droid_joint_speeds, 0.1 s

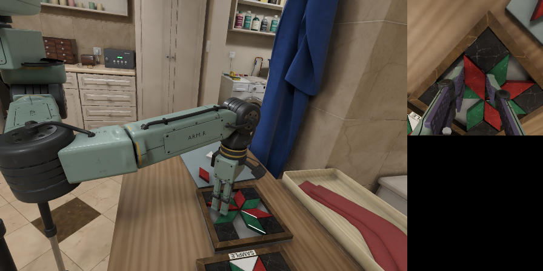R joints 78 90 -83 95 91 -97 -115, 689 -272 39, 0 0 -100, 75 67 0, 34. Torso joints 616. Base. Camera 468 -664 422, 31 86 -40, 95 -30 10

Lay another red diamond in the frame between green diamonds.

[0.00, 0.00, 0.00, 0.00, 0.00, 0.00, 0.00, 0.59, 0.000, 0.000, 0.000, 0.00]
